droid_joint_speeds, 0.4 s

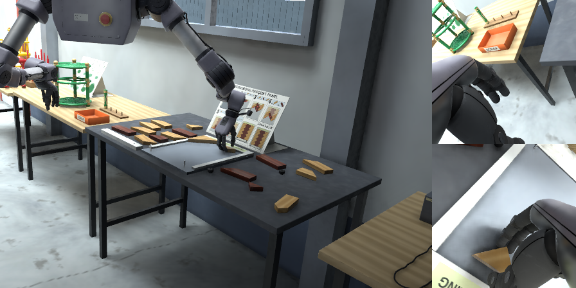R joints -20 46 90 60 -86 -140, 214 -531 38, 19 -19 -96, -70 66 -27, 34, tips 15 22 124, 23 71 125, 5 72 125, -11 40 66, -27 38 59. L joints -37 20 129 7 -54 16, 289 328 144, 0 0 -100, -100 0 0, 60, tips 15 -9 124, 24 -84 125, 5 -84 125, -14 -85 122, -36 -85 110. Torso joints 610. Base. Camera -1561 -499 613, 95 2 -30, 4 -100 7

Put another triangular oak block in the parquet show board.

[0.15, -0.03, -0.16, -0.03, -0.07, -0.10, 0.64, 0.000, 0.000, 0.000, 0.000, 0.000, 0.000, 0.000, 0.000, 0.000, 0.000, 0.000, 0.000, 0.000, 0.000, 0.000, 0.00, 0.00, 0.00, 0.00, 0.00, 0.00, 0.37, 0.000, 0.000, 0.000, 0.000, 0.000, 0.000, 0.000, 0.000, 0.000, 0.000, 0.000, 0.000, 0.000, 0.000, 0.000, 0.000, 0.000, 0.000, 0.000]
